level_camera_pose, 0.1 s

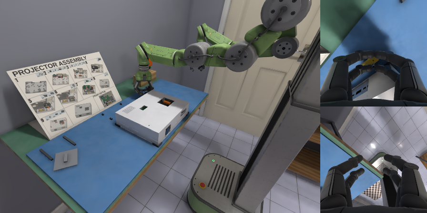R 289 378 1147, 0 100 0, 97 0 23, 47, tips 18 -32 147, 18 32 147, -18 31 146, -18 -32 147. L -74 463 878, 0 100 0, 98 0 22, 0, tips 18 8 130, 18 -6 130, -18 -10 132, -18 10 132. Base. Camera 506, 3 53 85, 100 -6 0
R572594537500600500597500523047t500500500i500500500m500500500r500500500 L481616469500600500598500522000t500500500i500500500m500500500r500500500 B500500500

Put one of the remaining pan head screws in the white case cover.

R572594537500600500597500523048 L481615470500600500598500522000i500501499m500504498r500496498
